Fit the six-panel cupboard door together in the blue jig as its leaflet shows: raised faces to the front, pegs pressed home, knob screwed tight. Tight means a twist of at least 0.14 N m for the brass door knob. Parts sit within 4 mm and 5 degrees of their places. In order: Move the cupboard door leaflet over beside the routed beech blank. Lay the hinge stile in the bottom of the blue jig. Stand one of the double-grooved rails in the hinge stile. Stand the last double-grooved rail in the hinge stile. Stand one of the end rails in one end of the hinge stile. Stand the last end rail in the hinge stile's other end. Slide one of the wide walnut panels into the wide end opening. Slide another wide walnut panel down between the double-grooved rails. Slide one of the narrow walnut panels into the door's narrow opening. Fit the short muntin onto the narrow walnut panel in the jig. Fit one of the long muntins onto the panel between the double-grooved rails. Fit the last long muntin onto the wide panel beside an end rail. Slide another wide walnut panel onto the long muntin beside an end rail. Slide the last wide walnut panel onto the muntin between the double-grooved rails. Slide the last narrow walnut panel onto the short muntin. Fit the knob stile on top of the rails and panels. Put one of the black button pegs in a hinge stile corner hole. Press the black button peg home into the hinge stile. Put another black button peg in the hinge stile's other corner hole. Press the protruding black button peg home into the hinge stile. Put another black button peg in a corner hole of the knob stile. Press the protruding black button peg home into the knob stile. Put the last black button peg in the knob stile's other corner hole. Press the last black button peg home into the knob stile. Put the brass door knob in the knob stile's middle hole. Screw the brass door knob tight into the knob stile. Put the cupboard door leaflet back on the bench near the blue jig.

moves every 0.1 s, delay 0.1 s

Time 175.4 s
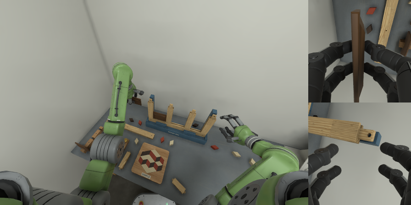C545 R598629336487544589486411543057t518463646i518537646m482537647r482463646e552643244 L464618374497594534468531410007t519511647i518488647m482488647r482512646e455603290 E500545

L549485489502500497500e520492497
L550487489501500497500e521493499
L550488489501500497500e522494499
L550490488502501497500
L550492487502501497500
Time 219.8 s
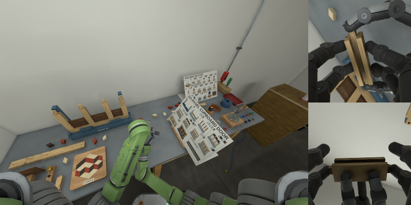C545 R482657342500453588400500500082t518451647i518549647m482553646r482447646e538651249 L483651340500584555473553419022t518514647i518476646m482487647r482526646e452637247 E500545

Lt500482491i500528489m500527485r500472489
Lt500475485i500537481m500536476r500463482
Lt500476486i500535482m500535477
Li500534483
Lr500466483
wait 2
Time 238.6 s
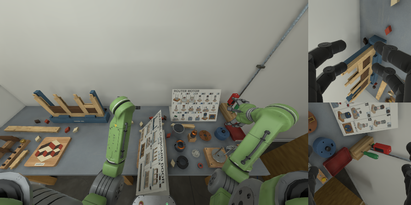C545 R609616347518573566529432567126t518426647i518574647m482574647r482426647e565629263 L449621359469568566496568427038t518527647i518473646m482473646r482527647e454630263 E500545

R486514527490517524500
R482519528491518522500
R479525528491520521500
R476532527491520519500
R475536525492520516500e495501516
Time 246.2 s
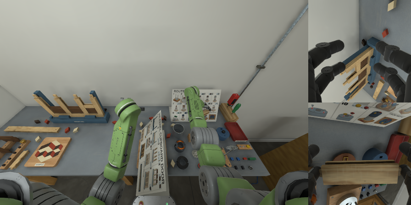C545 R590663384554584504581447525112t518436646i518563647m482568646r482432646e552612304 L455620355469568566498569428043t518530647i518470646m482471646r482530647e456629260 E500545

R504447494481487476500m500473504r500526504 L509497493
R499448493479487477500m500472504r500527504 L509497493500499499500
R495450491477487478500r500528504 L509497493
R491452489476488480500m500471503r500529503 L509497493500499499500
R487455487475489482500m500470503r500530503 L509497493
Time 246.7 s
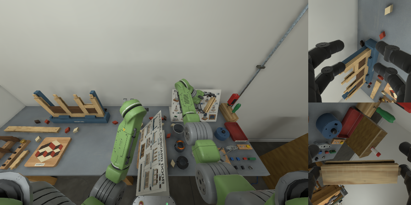C545 R592635381583555495545437563112t518436646i518563647m482568646r482432646e545606307 L460618352469569565500569428043t518530647i518470646m482471646r482530647e457628259 E500545

R484456487474489483500 L510497493500499499500
R483459486472489484500m500469503r500531503 L509497493501499498500
R483461485471490485500m500468503r500532503 L509497494
R484462485470492487500m500467503r500533503 L508497494
R485463485470493488500 L508497494500499499500
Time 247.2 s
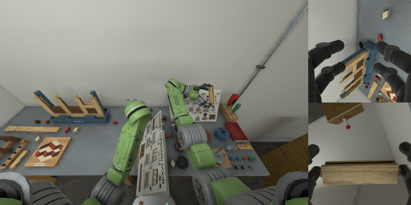C545 R584612374596526494515468594112t518436646i518563647m482568646r482432646e538606303 L466617349469569566503570428043t518530647i518470646m482471646r482530647e459627258 E500545

R489463484470493489500m500466502r500534503 L508497495
R492463484470494490500m500465502r500535503 L507497495
R498461484470495491500r500536503 L507498495
R505459484472496492500m500464502r500537502 L506498495
R512460485478498494500m500463502 L505498496500499499500
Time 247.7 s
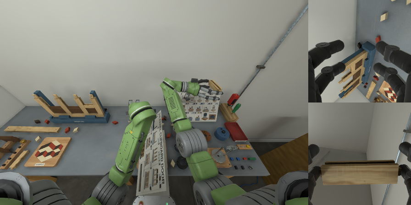C545 R580592367600506497501521598112t518436646i518563647m482568646r482432646e535605296 L469616347469569565504570428043t518530647i518470646m482471646r482530647e460626258 E500545

R515465487485499496500r500538502 L505498496
R512475491492500497500m500462502r500539502 L503499497
R506488495m500461502
R502497498500500499500r500540502
Rm500460502r500541502
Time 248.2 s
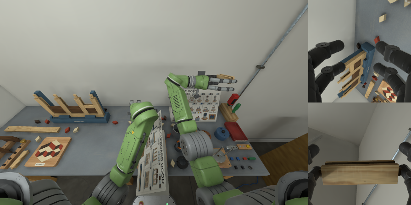C545 R586579363600501498501539592112t518436646i518563647m482568646r482432646e537602292 L471616346469570565505569428043t518530647i518470646m482471646r482530647e460625259 E500545

L500499499
Rm500459502
Rr500542502 L500499498 B500501500
B498506498
R499499499m500458501r500543501 B497513495
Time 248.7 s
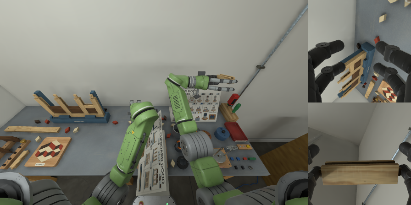C545 R586579363600500498501539592112t518436646i518563647m482568646r482432646e537602292 L471616346469570565505569428043t518530647i518470646m482471646r482530647e460625258 E500545

B495521491
Rm500457501 B493528489
Rr500544501 B491534487
Rm500456501 B491541484
Rr500545501 B490546481
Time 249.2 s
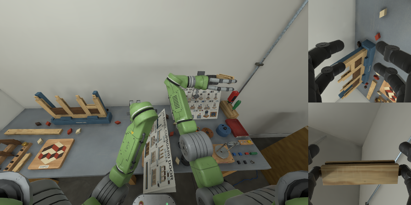C545 R585579363600500498501539592112t518436646i518563647m482568646r482432646e538602292 L470616346469570565505569428043t518530647i518470646m482471646r482530647e461625258 E500545

B488552479
Rm500455501r500546501 B487556478
B486560476
Rm500454501 B485562475
B485565474
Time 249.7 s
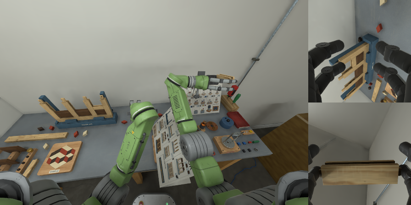C545 R585579363600501498501539592112t518436646i518563647m482568646r482432646e539602293 L471616346469570565505569428043t518530647i518470646m482471646r482530647e463625259 E500545

B485567474
B485568473
B485568473
B485566473
B485564474
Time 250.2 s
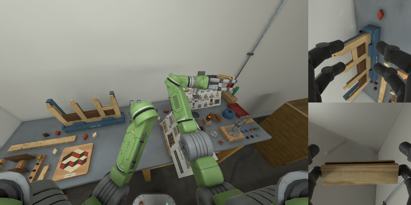C545 R586579363600500498501539592112t518436646i518563647m482567646r482432646e540602294 L471616346469570565505569428043t518530647i518470646m482471646r482530647e464625259 E500545

B486561476
B487558477
B487554479
B488550480
B490544482
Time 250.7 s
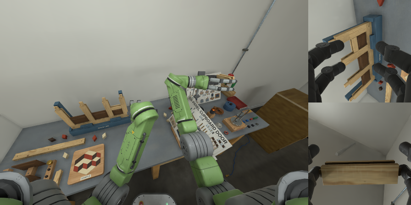C545 R586579363600500498501539592112t518436646i518563647m482567646r482432646e540602293 L471616346469570565506569428043t518530647i518470646m482471646r482530647e463625259 E500545

B491538485
B492531488
B494524490
B496517493
B498510496
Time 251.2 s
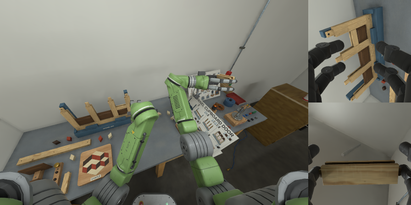C545 R586578363600500498501539592112t518436646i518563647m482567646r482432646e540602293 L472616346469570565506569428043t518530647i518470646m482471646r482530647e463625259 E500545

hold
hold
hold
hold
hold
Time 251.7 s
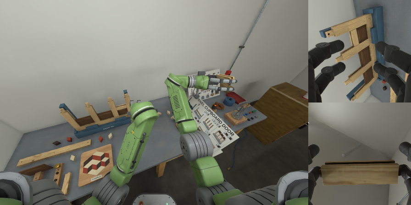C545 R586579363600501498501539592112t518436646i518563647m482567646r482432646e537602292 L471616346469570565505569428043t518530647i518470646m482471646r482530647e460625258 E500545

hold
hold
hold
hold
hold
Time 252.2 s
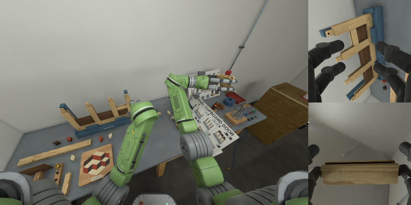C545 R586579363600500498501539592112t518436646i518563647m482567646r482432646e538602292 L471616346469570565505569428043t518530647i518470646m482471646r482530647e461625258 E500545

hold
hold
hold
R489509499497500496500
R478521500493501492500
R470528502487502485500
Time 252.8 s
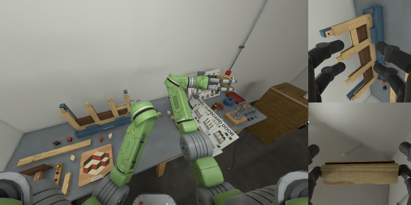C545 R584580363600499498502540591112t518436646i518563647m482567646r482432646e537603292 L471616346469570565505569428043t518530647i518470646m482471646r482530647e460625258 E500545

R468528504483503479500
R467527506480503476500
R468524506479503475500
R469521507479503475500
R470519508480503475500
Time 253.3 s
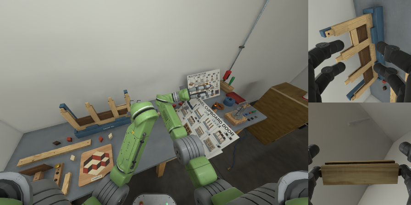C545 R567593366592462500525562574112t518436646i518563647m482567646r482432646e532611292 L471616346469570565505569428043t518530647i518470646m482471646r482530647e461625258 E500545

R468518509480502475500
R466517510480502475500
R465516511480503475500
R464515512480503475500
R463515512480502475500
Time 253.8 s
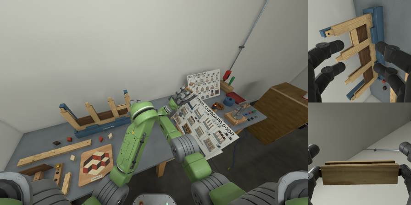C545 R549602372567427517559565548112t518436646i518563647m482567646r482432646e529615295 L471616346469570565505569428043t518530647i518470646m482471646r482530647e460625258 E500545

R461515513480502475500
R459514513480502474500
R456512513481501474500
R454512512482500474500
R452511511482500475500
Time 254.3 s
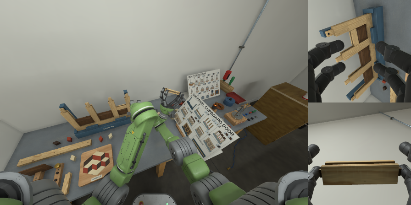C545 R526610380531415543586544524112t518436646i518563647m482567646r482432646e529619293 L471616346469570565505569428043t518530647i518470646m482471646r482530647e460625258 E500545

R451511508484499476500
R450511506486498478500
R450511502489497480500
R450510496491495482500
R452510487495493487500
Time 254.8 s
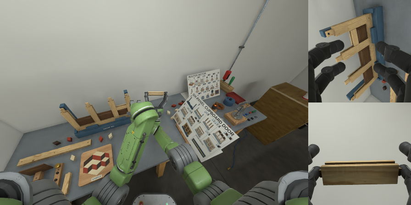C545 R499617385496424565598511519112t518436646i518563647m482567646r482432646e527621286 L471616346469570565505569428043t518530647i518470646m482471646r482530647e460625259 E500545

R455510479499491491500
R461509469503490496500
R469509460506489500500
R477508453507489503500
R483506451507490505500
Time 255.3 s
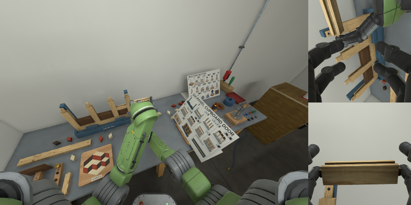C545 R476623372476426563594498533112t518436646i518563647m482567646r482432646e524624280 L471616346469570565506569428043t518530647i518470646m482471646r482530647e461625258 E500545

R490504456506493505500
R494503464505496503500
R497501479
R499499492502499501500
hold
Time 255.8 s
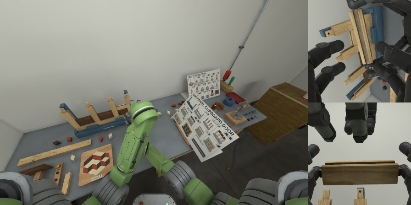C545 R470626353474420554590500543112t518436646i518563647m482567646r482432646e525630271 L471616346469570565505569428043t518530647i518470646m482471646r482530647e461625259 E500545

hold
hold
hold
R501499498
R502499498
